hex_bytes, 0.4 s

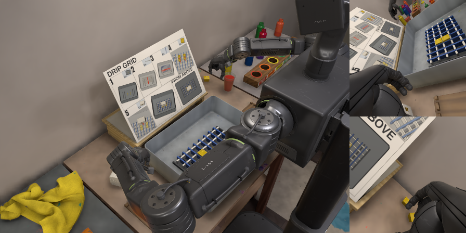R 191 913 1207, -1 100 0, -75 -1 66, 28, tips 12 11 105, 13 67 106, 6 36 62, -8 33 55, -18 33 50. L -106 898 667, 0 100 1, -25 1 -97, 44, tips 12 -11 105, 20 -67 105, 5 -67 106, -8 -34 56, -18 -33 50. Base. Camera 1060, 0 70 71, 100 0 0

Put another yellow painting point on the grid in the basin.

609AD788A813808B89A6C800800800800800800800800800800800800800800800800800800800800800752800800800800800800800800800800800800800800800800800800
